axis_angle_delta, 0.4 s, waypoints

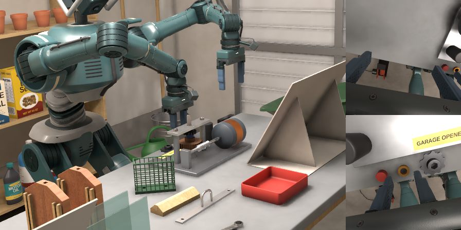R 348 92 52, 0 1 -100, -1 -100 -1, 38. L 410 321 170, 0 0 -100, 0 -100 0, 110. Base. Camera 1488 -1330 625, -61 74 -27, 78 62 -6

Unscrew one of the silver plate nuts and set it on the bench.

right position: 0.4 -0.8 7.1; rotation: -0.62 0.02 0.79 0.7
base: 0.0 0.0 0.0
